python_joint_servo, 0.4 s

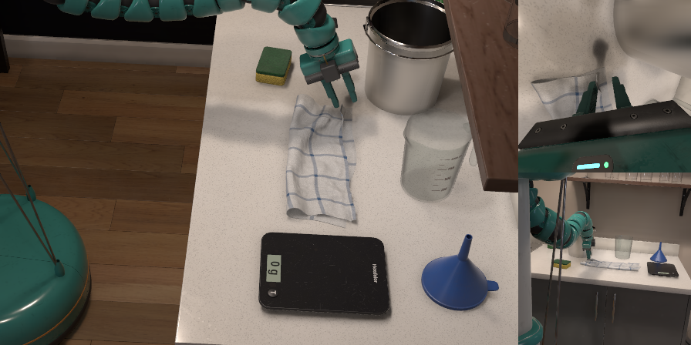R joints 85 20 -23 10 -24 -28 83, 548 -765 953, 25 -33 -91, 68 -61 41, 28. Torso joints 762. Camera -555 -1633 2078, 51 51 -70, 73 -68 4
arm.servo_j([1.489, 0.349, -0.408, 0.175, -0.417, -0.481, 1.445])
arm.gripper.move(0.028)
torso.move(0.762)

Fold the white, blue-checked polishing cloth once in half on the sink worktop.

arm.servo_j([1.470, 0.340, -0.382, 0.229, -0.364, -0.528, 1.551])
